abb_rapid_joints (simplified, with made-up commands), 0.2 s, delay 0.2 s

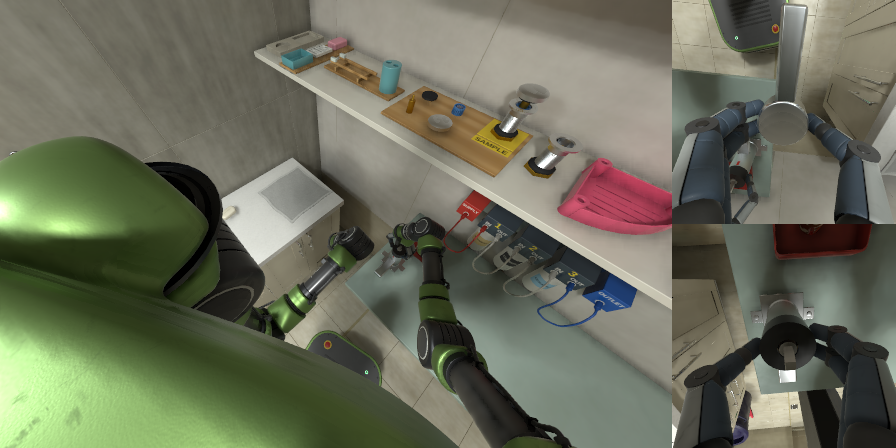R joints -22 23 65 32 -67 118, 576 29 118, -1 -5 -100, -23 -97 5, 47, tips 0 -30 143, 12 34 146, -12 34 146. L joints -16 -12 119 -38 -104 -100, 377 193 191, -1 -5 -100, 26 96 -6, 41, tips 0 30 145, 12 -29 146, -12 -27 146. Torso joints 825. Base. Camera 84 36 977, 45 28 -85, 52 -85 0
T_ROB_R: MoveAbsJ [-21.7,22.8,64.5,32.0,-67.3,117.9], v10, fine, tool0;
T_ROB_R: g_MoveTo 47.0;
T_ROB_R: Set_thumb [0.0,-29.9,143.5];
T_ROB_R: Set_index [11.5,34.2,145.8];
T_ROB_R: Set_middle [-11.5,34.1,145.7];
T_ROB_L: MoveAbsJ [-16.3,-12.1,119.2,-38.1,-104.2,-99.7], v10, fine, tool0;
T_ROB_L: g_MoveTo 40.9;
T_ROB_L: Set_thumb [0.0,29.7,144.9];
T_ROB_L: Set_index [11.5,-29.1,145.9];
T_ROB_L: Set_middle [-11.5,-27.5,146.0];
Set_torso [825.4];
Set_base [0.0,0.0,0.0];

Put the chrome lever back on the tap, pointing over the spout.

T_ROB_R: MoveAbsJ [-21.4,22.6,63.8,32.6,-66.9,117.2], v40, fine, tool0;
T_ROB_R: g_MoveTo 32.0;
T_ROB_R: Set_thumb [0.0,9.4,124.8];
T_ROB_R: Set_index [11.5,-1.4,134.2];
T_ROB_R: Set_middle [-11.5,-1.6,134.3];
T_ROB_L: MoveAbsJ [-16.2,-11.8,119.1,-38.1,-104.5,-100.0], v10, fine, tool0;
T_ROB_L: g_MoveTo 26.4;
T_ROB_L: Set_thumb [0.0,3.8,135.9];
T_ROB_L: Set_index [11.5,-6.2,138.1];
T_ROB_L: Set_middle [-11.5,-7.5,140.0];
Set_torso [823.8];
Set_base [0.2,0.1,0.0];
